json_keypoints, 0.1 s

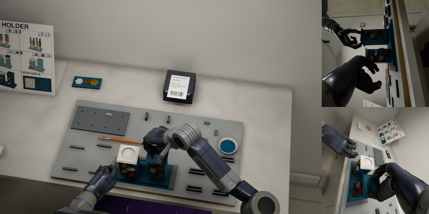R 509 -52 186, 0 0 -100, 50 87 0, 42, tips 15 19 125, 24 75 125, 6 75 125, -10 40 66, -21 39 59. L 448 128 97, 80 31 -51, -51 80 -31, 28, tips 15 -25 124, 24 -68 125, 6 -68 125, -10 -40 66, -21 -39 59. Base. Camera -311 -239 1621, 57 12 -81, 18 -98 -2
{"right": {"points": [508.6, -51.3, 305.9, 493.6, -78.3, 185.9, 524.4, -24.9, 185.9], "thumb": [14.8, 18.6, 124.7], "index": [23.6, 75.1, 124.9], "middle": [6.1, 75.3, 125.4], "ring": [-9.7, 40.2, 66.0], "little": [-21.2, 39.0, 59.3]}, "left": {"points": [351.4, 91.4, 158.1, 435.3, 147.5, 89.0, 459.9, 108.8, 104.2], "thumb": [14.6, -24.8, 124.1], "index": [24.0, -67.9, 125.3], "middle": [6.2, -68.4, 125.1], "ring": [-10.2, -40.0, 66.3], "little": [-21.2, -39.2, 59.1]}, "base": [0.0, 0.0, 0.000]}

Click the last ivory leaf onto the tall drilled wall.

{"right": {"points": [508.5, -52.8, 296.0, 491.7, -81.4, 176.1, 524.9, -24.5, 176.0], "thumb": [18.6, 15.1, 125.0], "index": [23.6, 75.3, 124.9], "middle": [5.4, 77.1, 126.2], "little": [-21.0, 39.1, 59.3]}, "left": {"points": [387.9, 117.7, 173.4, 459.4, 174.5, 91.8, 489.0, 139.8, 107.9], "thumb": [14.6, -25.2, 124.1], "index": [24.0, -68.0, 125.3], "middle": [6.1, -68.3, 125.3], "ring": [-10.3, -40.2, 65.7], "little": [-21.5, -39.3, 58.9]}, "base": [0.2, -0.1, 0.000]}
